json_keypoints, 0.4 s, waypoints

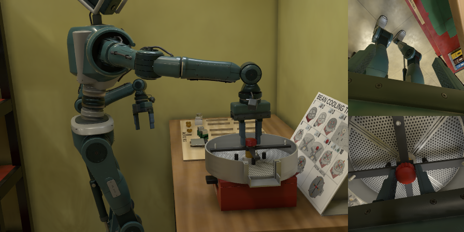R 396 -652 176, 0 0 -100, -99 16 0, 36. L 227 156 37, 0 -24 -97, 44 -87 22, 110. Base. Camera -131 -1695 549, 26 94 -24, 96 -28 -5
{"right": {"points": [395.2, -652.1, 295.9, 423.2, -656.2, 176.0, 368.1, -647.4, 175.8]}, "left": {"points": [226.7, 184.4, 153.6, 255.5, 99.1, 51.1, 198.5, 212.5, 23.1]}, "base": [0.0, 0.0, 0.000]}

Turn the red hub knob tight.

{"right": {"points": [397.7, -650.9, 296.1, 417.4, -660.5, 175.9, 375.8, -641.4, 176.2]}, "left": {"points": [227.0, 184.6, 153.2, 255.7, 99.2, 50.7, 198.7, 212.6, 22.7]}, "base": [0.0, 0.1, 0.000]}
